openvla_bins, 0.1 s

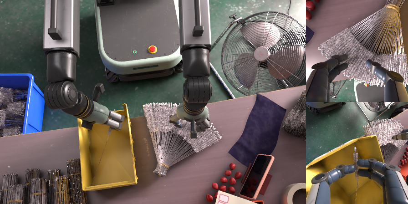R -123 66 913, 37 33 87, 90 11 -43, 3, tips 0 -11 129, 12 8 130, -12 8 130. L 115 74 958, 3 42 91, -100 -5 5, 42, tips 0 30 146, 12 -29 147, -12 -29 147. Camera 1717, 0 -31 -95

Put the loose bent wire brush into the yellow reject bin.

127 131 137 129 129 128 1 128 128 128 128 128 128 128 128 128 128 128 128 128 128 128 94 128 128 128 128 128 128 128 128 128
